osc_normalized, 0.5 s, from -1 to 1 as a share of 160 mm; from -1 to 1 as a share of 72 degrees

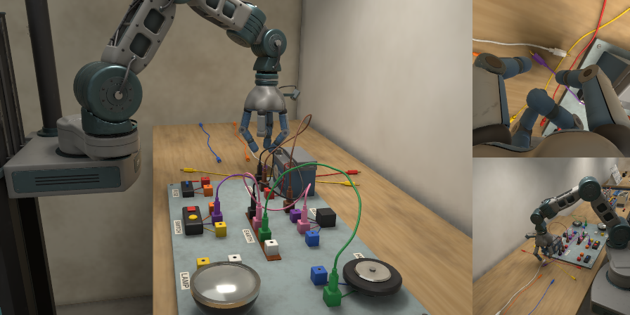R 498 -13 927, -4 -10 -99, -41 -91 11, 9, tips 0 -51 158, 22 0 158, 0 -23 109, -22 0 158. Base. Camera 250 -1026 1247, 16 93 -32, 99 -17 1

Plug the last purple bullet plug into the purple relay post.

[0.002, 0.000, -0.231, 0.000, 0.000, 0.000, 0.88, 0.000, 0.000, 0.000, 0.000, 0.000, 0.000, 0.000, 0.000, 0.000, 0.000, 0.000, 0.000, 0.000, 0.000, 0.000]
